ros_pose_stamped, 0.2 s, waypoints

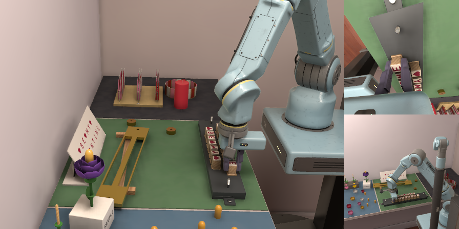R 382 354 41, 0 0 -100, 100 0 0, 18. Camera 559 1168 540, -4 -91 -41, -100 2 4
pose: {position: {x: 0.3823, y: 0.3536, z: 0.0405}, orientation: {x: 0.708, y: 0.707, z: 0.001, w: 0.000}}
gripper: {position: 0.0182}

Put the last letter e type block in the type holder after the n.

pose: {position: {x: 0.3825, y: 0.3532, z: 0.0377}, orientation: {x: 0.703, y: 0.711, z: 0.000, w: -0.001}}
gripper: {position: 0.0111}
